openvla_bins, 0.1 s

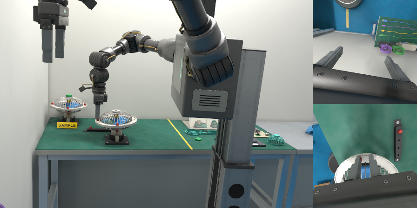R -301 60 1647, -9 97 21, -20 -22 95, 21. L -250 -119 790, -7 97 22, 6 23 -97, 110. Base. Camera 1368, 7 -97 -22

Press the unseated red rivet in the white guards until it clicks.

128 128 128 128 128 128 50 128 128 128 128 128 128 255 128 128 128
